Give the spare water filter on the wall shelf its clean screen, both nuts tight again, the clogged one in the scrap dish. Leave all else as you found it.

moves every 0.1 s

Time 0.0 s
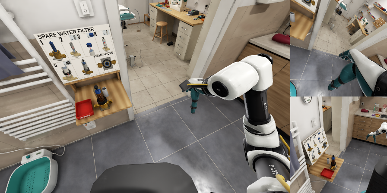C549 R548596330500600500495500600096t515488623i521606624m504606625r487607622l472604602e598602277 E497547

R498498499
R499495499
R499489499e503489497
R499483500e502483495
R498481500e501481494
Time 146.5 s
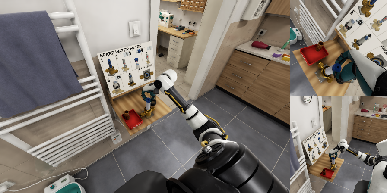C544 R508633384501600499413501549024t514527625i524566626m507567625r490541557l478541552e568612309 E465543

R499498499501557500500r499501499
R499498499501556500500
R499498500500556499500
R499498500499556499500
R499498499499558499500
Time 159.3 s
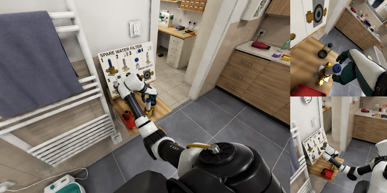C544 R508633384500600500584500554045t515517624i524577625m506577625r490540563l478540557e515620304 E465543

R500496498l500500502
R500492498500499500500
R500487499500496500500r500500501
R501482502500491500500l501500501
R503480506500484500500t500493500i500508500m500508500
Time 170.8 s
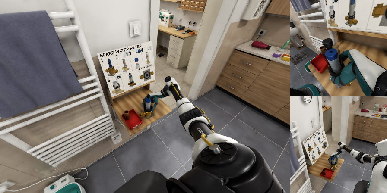C544 R508653384459571442418500558054t515511624i523580625m506580625r490540561l479540555e555605322 E465543

R504498497500519500500r500501497l500500498
R504498496500526500500
R504498495500531500500
R503498494500532500500r499501498l500501499
R503498494500532500500
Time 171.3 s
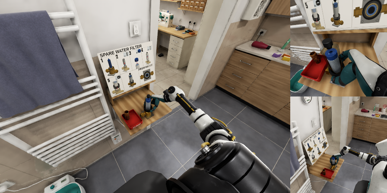C544 R508653384439571464450501586054t515511624i524580625m506580626r490541558l479540552e576609305 E465543

R502498494500531500500
R501498494500529501500r500501499l500501499
R500498494501526501500
R500498494501525500500
R500498495500525500500
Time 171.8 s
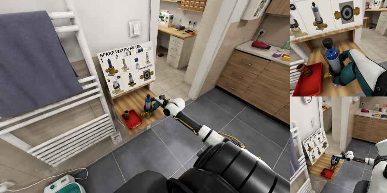C544 R509653384430571496495500600054t515512624i524581625m506581626r490543556l478542551e583615289 E465543

R499498495500527500500
R499498494500529500500
R498498494501531500500
R498498494501534500500
R497498494500538500500
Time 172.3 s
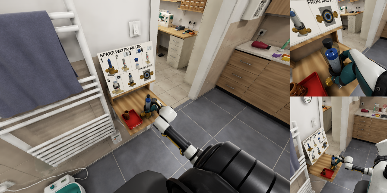C544 R509653383436571531543500590054t515512624i524581625m506581626r490543556l478542551e567629275 E465543

R496498495500541500500
R495498495500546500500
R494498495500551500500
R493499496500555500500
R491499497500557499500
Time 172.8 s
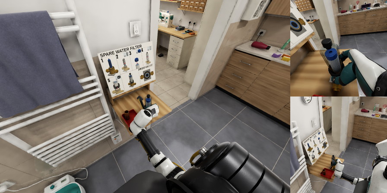C544 R509654383477571567595501531054t515510624i524580625m506580626r490543556l478542551e529636273 E465543

R491498498500555499500
R491498500500550499500
R493497500500540500500t501507500i500497500m500496499
R495497500500526500500t500501500i500499500m500499500
R498497499500509500500t500498500i500502500m500502500
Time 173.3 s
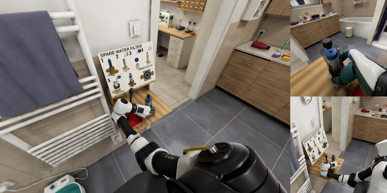C544 R508654383530570565591500458055t514510624i524580625m506581626r490543556l478542551e506624293 E465543

R500497498500492500500t500496500i500504500m500503500
R502498497499476500500t501492500i500508500m500508500r500499502l500499501
R504499498499462500500t501495500m500508500l501498503
R507498498500454500500m500505500r500498506l501498505
R508498499501448500500t500501500i500501500r500499504
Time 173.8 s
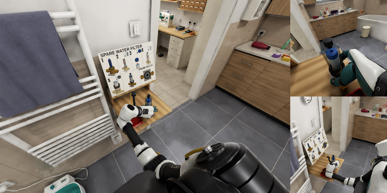C544 R508654383499571570600501500070t515504624i524589625m506589626r490541559l479540554e518632279 E465543

R508497501501445500500
R506497502501446500500r500500502l500500502
R504497503501448500500r500500502
R503498503501453500500r500500502l500500502
R502498504501457500500r500500502l500500502
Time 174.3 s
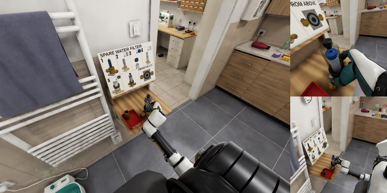C544 R509653383445571544562500578069t515505624i524589625m506589626r490541563l478539557e556633272 E465543

R502499504500462500500r500500502
R501499504499466500500r500500502
R501499504499469500500l501500501
R501499504499472500500
R502499505500475500500
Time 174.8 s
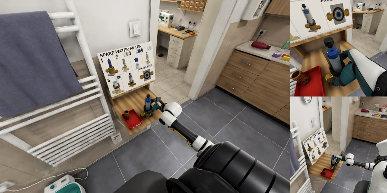C544 R508654383430571506509500600069t515505624i524589625m506589626r490541566l479539560e580619285 E465543

R501498505500476500500
R501498504499476500500
R500498504499475500500
R500498505499473500500t500505500i500495500m500495500
R499498506500469500500
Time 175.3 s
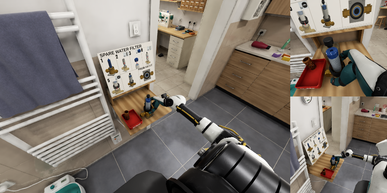C544 R508654384434571476466501594068t515506624i524588625m506589626r490541566l479539560e582610299 E465543

R498496506500465500500t500505500i500495500m500495500
R497496504500466500500t500505500i500495500m500495500
R496497502500469500500t500505500i500495500m500495500
R496498500500474500500t500499500i500495500m500495500
R497497499500482500500t500501500i500499500m500499499
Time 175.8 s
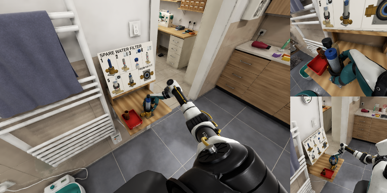C544 R508654385455570445423500563056t516510624i524581626m506581626r490541566l479539560e559606319 E465543

R499497498500490500500t500507500i500499500m500498499r500500499l500500499
R500497497t500513499i500497500m500497499r500500497l500500497
R501497498500501499500t500514499i500496499m500496499
R501498498501508499500i499494499m500494499r500500497
R502498498501516499500i499493499m500493499r500500497l501501498
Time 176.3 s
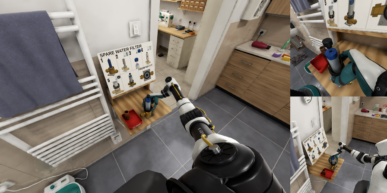C544 R508654384458571443420500559054t515512624i524581625m506581625r490541563l479539557e556605321 E465543

R503498497500525500500l501501498
R503498496500530500500r500500497l501501498
R503498495500532500500r500500497l500500498
R502499495500532500500
R502499495500532501500r500501497l500500498
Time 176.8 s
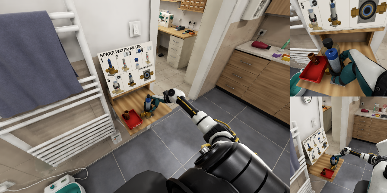C544 R508654384437571469456501590054t515512624i524581625m506581625r490541559l479540554e579609303 E465543

R501498495500530501500
R500498495500527501500
R500498495500525500500t501512499r499501499l500501499
R500498495501525500500
R499499495501526500500
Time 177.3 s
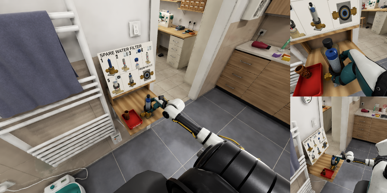C544 R509653384430571500501501600054t515512624i524581625m506582625r490542557l478541552e582616288 E465543

R499499495500528500500t502512499r500501499l500501499
R498498495500530500500
R498498495501533500500
R497498495501537500500
R497499495500540500500
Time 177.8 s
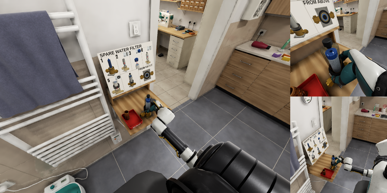C544 R508654383439571536551500586054t515513625i524582625m506582625r490543556l478542551e563631274 E465543

R496499495500545500500
R495499496500549500500
R493499496500553500500
R492499497500556500500
R491499498500556499500
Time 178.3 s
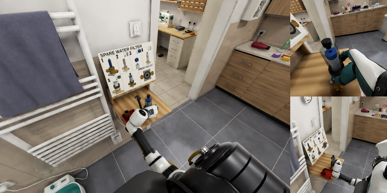C544 R508654383486571570598501518054t515511625i524580625m506580625r490543556l478542551e524635275 E465543

R492498500500552499500
R493498501499545500500t501509499i500496500m500496499
R496498500499531500500t500503500i500499500m500499500
R498497500499517500500t500498500i500501500m500501500
Rt501496500i500503500m500503500
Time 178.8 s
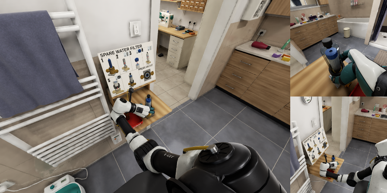C544 R508654383532570563589500455056t515511624i524582625m506582625r490543556l478542551e505622294 E465543

R500498499t501494500i500505500m500505500
Rt500494500i500507500m500507500r500497503l500500503
R500499499500500500500i500505500m500505500r500498506l501498505
Rt500498500i500502500m500502500r500499505l501497506
Rr500500503l500499503
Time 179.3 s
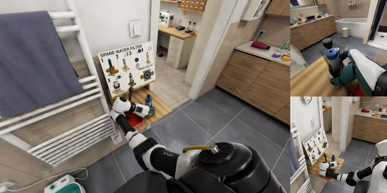C544 R508653383533571563588500453070t515504624i524589625m506589625r490540561l479540555e505622295 E465543

R501499498500494500500r500500502l500500502
R502499498500484500500r500500502l500500502
R504499497500471500500t500501500r500500502
R505499498500460501500r500500502
R507498498500453500500r500500502l501500501
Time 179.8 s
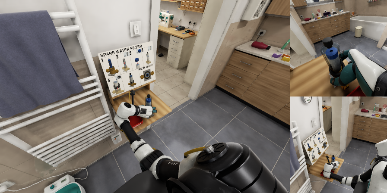C544 R508654383509571569599501487069t515505624i524589625m506589625r490540564l478540558e514630283 E465543

R508498500501447500500r500500502
R508498501501444500500
R506497502501447500500l500499501
R504497503501450500500
R502498504501455500500
